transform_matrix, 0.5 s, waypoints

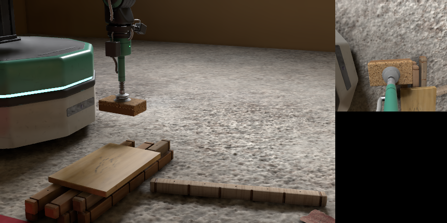R 415 -26 130, 0 1 -100, 100 -9 0, 0. Camera 912 -984 430, -35 89 -29, 93 36 1
matrix: 0.085 0.996 0.005 0.415 0.996 -0.085 0.009 -0.026 0.009 0.004 -1.000 0.130; gripper: 0.000

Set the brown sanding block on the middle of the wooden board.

matrix: 0.084 0.996 0.008 0.477 0.996 -0.084 -0.001 -0.196 0.000 0.008 -1.000 0.126
